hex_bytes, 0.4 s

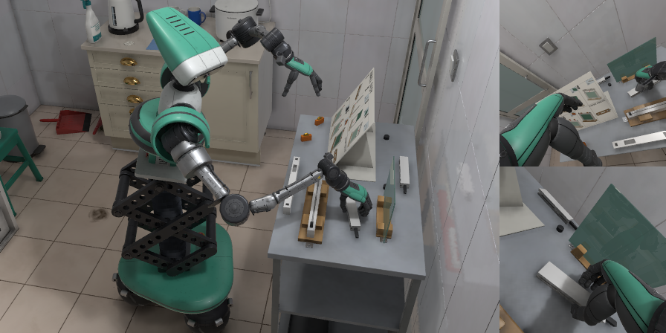R 349 1238 1346, 0 100 1, 100 0 5, 40, tips 15 18 124, 21 74 125, 4 74 125, -12 75 122, -28 78 109. L 172 921 1599, 0 100 0, -100 0 -6, 96, tips 15 12 123, 21 -106 124, 4 -106 125, -13 -107 122, -28 -104 102. Base. Camera 2049, -1 61 79, 100 1 0

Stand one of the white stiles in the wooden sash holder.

8087FE87F800800800B868028478017FF7AA8008017AB7FF8007AC8007FF7BB800800800800800800800000800800800800800800800800800800800800800800800800800800
